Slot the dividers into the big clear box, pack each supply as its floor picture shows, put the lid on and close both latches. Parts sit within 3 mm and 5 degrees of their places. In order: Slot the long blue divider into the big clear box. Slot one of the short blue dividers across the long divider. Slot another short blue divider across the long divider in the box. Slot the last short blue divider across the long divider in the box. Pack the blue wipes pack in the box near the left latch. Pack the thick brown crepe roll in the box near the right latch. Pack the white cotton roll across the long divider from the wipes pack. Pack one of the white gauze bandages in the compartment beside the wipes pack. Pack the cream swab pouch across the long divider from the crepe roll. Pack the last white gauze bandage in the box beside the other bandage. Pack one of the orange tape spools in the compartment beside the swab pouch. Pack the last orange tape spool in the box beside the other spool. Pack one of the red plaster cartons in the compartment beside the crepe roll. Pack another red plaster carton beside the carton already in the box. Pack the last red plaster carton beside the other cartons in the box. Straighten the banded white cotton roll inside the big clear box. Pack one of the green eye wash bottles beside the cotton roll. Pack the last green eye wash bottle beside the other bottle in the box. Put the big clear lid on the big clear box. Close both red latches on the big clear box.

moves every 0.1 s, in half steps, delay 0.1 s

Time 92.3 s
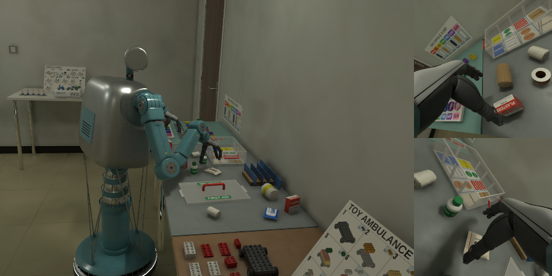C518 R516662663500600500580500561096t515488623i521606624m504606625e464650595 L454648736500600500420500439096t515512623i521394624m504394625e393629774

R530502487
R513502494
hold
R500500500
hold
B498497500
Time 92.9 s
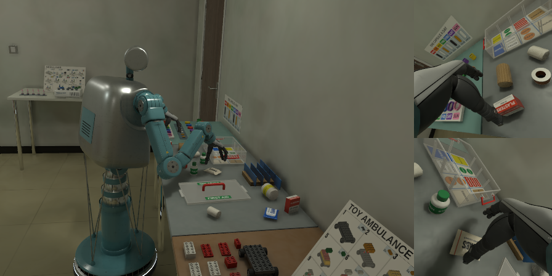C518 R520662661500600500580500561096t515488623i521606624m504606625e466649594 L454648736500600500420500439096t515512623i521394624m504394625e393629774

B493487499
B487475499
B484469499
B487474499
B493487499
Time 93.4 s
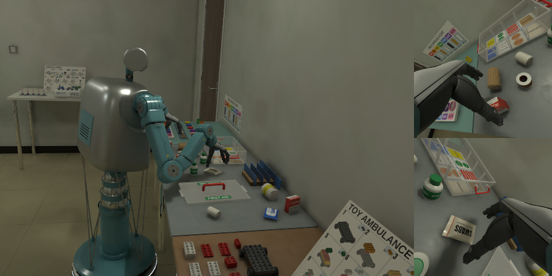C518 R522662647500600500580499560096t515488623i521606624m504606625e468649581 L456648722500600500420500440096t515512623i521394624m504394625e395629761

hold
hold
hold
hold
hold
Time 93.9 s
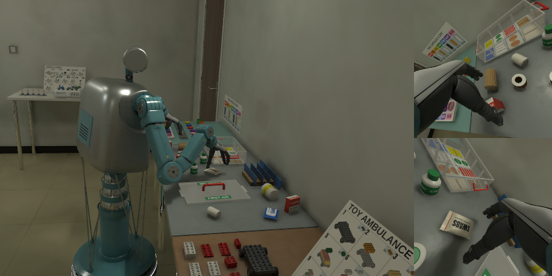C518 R522662647500600500580500560096t515488623i521606624m504606625e467649580 L456648722500600500420500440096t515512623i521394624m504394625e395629761

hold
R500478500
R500456500
R500452500
R500460500
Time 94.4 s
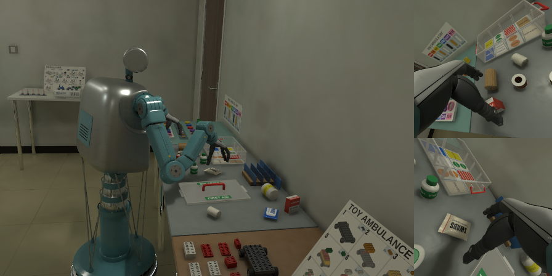C518 R522655647500600500580500560096t515488623i521606624m504606625e472648581 L456649722500600500420500440096t515512623i521394624m504394625e395629761

R500476500
hold
hold
hold
B502504500
B507515500
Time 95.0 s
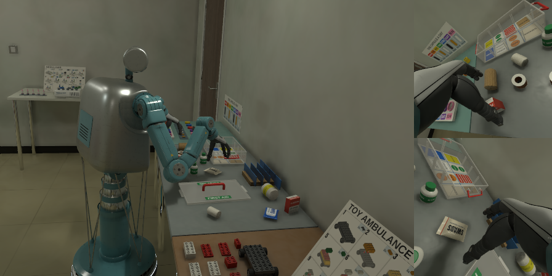C518 R522652647500600500580500560096t515488623i521606624m504606625e474647583 L456648722500600500420500440096t515512623i521394624m504394625e395629761

B514530500
B518541500
B520543501
B517538501
B512526500
